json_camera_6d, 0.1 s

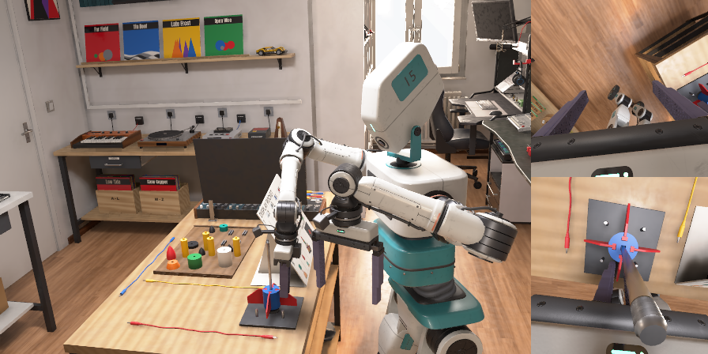R 58 345 1559, 0 95 32, 21 -31 93, 18. L 185 251 1157, 7 95 31, -80 -14 59, 128. Base. Camera 890, -7 -95 -31
{"right": {"position": [0.058, 0.345, 1.559], "rotation": [-0.978, -0.071, 0.196, 0.209, -0.314, 0.926], "gripper": 0.018}, "left": {"position": [0.185, 0.251, 1.157], "rotation": [-0.598, 0.290, -0.747, -0.799, -0.136, 0.586], "gripper": 0.128}, "base": [0.000, 0.000, 0.000]}

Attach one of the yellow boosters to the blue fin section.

{"right": {"position": [0.058, 0.313, 1.552], "rotation": [-0.978, -0.072, 0.196, 0.208, -0.314, 0.926], "gripper": 0.018}, "left": {"position": [0.185, 0.251, 1.156], "rotation": [-0.598, 0.290, -0.747, -0.798, -0.136, 0.587], "gripper": 0.128}, "base": [0.000, 0.000, 0.000]}
